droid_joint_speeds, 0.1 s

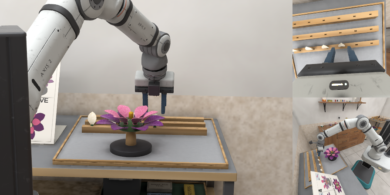R joints 49 42 75 13 44 -33, 558 -516 91, 33 -14 -93, -40 -92 0, 40. Torso joints 411. Camera -757 -1 464, 91 -34 -23, -34 -94 1

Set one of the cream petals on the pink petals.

[-0.01, 0.11, -0.08, 0.01, -0.04, -0.01, 0.67, 0.001]
